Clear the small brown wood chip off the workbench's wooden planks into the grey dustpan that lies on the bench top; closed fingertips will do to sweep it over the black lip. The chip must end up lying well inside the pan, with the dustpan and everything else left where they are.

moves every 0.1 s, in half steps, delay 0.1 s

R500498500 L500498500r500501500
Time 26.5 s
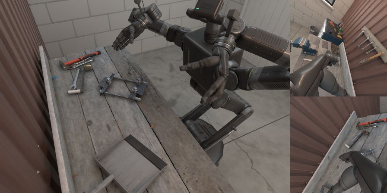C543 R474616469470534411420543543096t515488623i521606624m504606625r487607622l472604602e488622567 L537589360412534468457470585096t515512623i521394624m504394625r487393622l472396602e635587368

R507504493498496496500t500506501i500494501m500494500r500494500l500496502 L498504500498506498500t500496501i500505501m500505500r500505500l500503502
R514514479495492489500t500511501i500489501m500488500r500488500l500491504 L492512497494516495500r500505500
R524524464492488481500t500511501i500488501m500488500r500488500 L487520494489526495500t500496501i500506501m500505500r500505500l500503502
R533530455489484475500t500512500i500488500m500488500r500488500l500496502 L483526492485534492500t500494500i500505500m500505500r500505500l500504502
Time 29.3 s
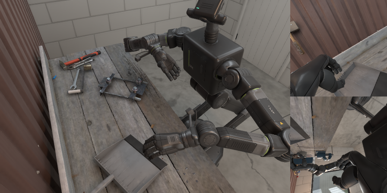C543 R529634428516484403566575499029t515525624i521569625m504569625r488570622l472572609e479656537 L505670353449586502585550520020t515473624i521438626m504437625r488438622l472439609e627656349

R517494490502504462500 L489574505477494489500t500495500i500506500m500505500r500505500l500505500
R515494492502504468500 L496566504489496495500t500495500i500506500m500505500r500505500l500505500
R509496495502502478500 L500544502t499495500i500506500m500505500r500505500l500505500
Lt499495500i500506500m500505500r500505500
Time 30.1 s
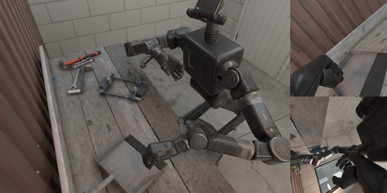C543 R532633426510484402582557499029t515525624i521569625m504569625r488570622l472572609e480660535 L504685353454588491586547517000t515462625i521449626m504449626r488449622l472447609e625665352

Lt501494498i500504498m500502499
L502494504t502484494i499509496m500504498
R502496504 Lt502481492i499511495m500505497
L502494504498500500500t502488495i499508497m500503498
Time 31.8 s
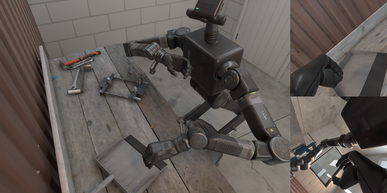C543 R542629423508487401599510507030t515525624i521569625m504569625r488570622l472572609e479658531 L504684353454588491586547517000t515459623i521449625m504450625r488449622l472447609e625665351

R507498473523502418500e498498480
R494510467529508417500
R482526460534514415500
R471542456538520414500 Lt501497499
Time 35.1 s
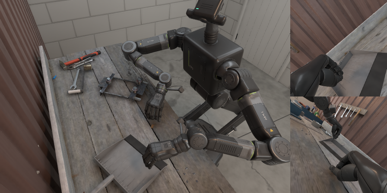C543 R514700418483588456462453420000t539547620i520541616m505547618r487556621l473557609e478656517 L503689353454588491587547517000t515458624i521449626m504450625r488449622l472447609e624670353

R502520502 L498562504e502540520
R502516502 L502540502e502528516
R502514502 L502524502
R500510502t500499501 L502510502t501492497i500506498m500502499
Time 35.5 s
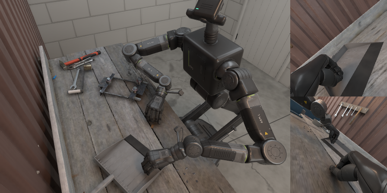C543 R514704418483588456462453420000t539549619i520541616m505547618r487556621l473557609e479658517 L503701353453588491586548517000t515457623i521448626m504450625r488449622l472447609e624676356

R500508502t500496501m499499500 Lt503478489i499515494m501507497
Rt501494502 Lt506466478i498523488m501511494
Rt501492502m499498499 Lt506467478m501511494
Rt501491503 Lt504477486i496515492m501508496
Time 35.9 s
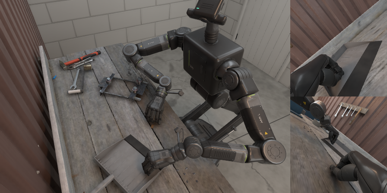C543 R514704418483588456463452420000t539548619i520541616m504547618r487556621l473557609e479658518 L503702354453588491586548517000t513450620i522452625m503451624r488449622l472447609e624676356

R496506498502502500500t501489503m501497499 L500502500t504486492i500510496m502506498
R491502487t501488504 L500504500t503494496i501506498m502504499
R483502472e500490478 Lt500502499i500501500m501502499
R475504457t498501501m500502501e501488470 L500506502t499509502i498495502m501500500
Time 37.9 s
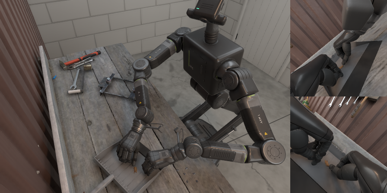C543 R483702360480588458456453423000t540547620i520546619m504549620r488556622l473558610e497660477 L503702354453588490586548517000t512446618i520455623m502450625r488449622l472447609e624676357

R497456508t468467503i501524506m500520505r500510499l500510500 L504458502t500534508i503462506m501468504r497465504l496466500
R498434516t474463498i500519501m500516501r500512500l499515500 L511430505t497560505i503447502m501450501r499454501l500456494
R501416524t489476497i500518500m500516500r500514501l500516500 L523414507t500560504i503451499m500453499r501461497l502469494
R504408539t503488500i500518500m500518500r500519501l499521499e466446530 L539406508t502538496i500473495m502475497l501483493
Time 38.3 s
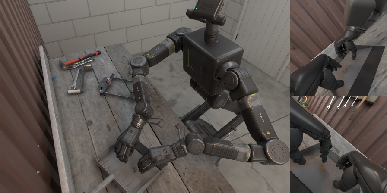C543 R482693361480588458456453423046t506511623i521572626m504571625r487569621l472572610e494656479 L504693354454588491586547517062t510488626i523412629m502410629r486408625l469407608e625672354

R503412549t507493502i500517500m500519500r500522500l500519497e465446538 L547414509t503517497m502490498r501490497l502493496
R501434546t506490502i500517500m500518500r500520499l500517495e472460535 L543436511t502507499i499492498r501496499e542396487
R500460536t504486500i500517499m500518500r500518499l500514494e481476526 L533460510i499496499e533422496
R501474530t503488498i500512498m500514499r500514500l500510495 L527474509t501500500e526468505
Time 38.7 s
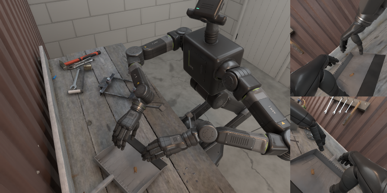C543 R482677371479588458456453423089t513495624i521600626m504598626r487598622l472599605e486645488 L514677355454588490586547517096t514513622i523394624m504394626r488393622l473399604e635649350

R501472528i500506498r500509500l500506497 L527474507i499500500e525512513
R501472530t501497499 L529472507t501500501i499500500e522540519
R501468542m500501500 L539468508e525554525
R500460556i500501500 L553460512e535556532
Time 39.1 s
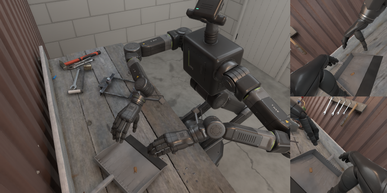C543 R482672376480588458456453423096t515488623i521605624m504606625r487607622l472605602e484643492 L519672356454588491586547517096t515513623i521395624m504393626r488393622l473399604e638653353

R501466559 L557466512
R500472550 L549472510
R501484530 L530484505
R501494512
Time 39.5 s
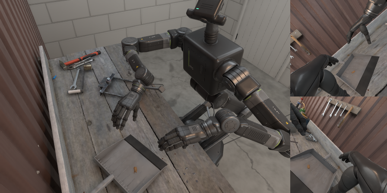C543 R482666387479588458456453423096t515488623i521606624m504607625r487607622l472605602e479639503 L530665358453588491586548517096t515512623i521395624m504393626r488393622l473399604e645665360

L502498502
R500498502
hold
hold
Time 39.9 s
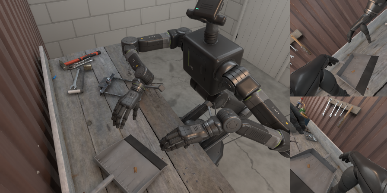C543 R482666387480588458456453423096t515488623i521606624m504607625r487607622l472605602e479639503 L530666358454588491586547517096t515512623i521395624m504393626r488393622l473399604e645665360

hold
L500498504
hold
hold
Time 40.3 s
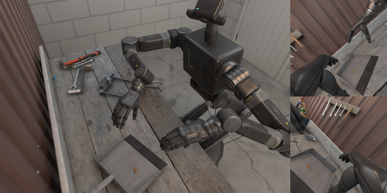C543 R482666387480588458456453423096t515488623i521606624m504607625r487607622l472605602e479639503 L530666359454588491586547517096t515512623i521395624m504393626r488393622l473399604e645665360

hold
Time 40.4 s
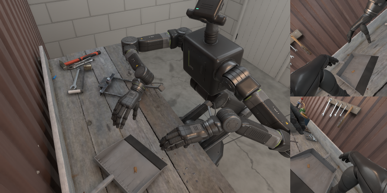C543 R482666387480588458456453423096t515488623i521606624m504607625r487607622l472605602e479639503 L530666359454588491586547517096t515512623i521395624m504393626r488393622l473399604e645665360

hold
hold
hold
hold
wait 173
done
